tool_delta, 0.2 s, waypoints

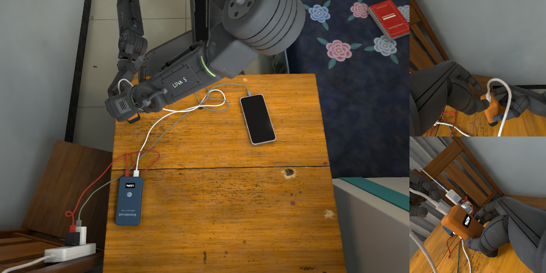R -233 828 385, 44 19 -88, -90 15 -42, 29, tips 13 18 104, 21 59 105, 5 61 106, -8 37 47, -18 35 43. L -227 740 365, -18 87 47, 91 -4 41, 12, tips 13 -22 105, 13 -56 106, 5 -37 62, -8 -34 55, -18 -33 50. Base. Camera 1551, 0 94 34, 100 0 0

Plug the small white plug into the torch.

R500500500500500500485t502524492i498490498m499486495r500499500l500500500 L509500505500500500499t500500500i500500500m500500500r500500499l499500500 B500500500
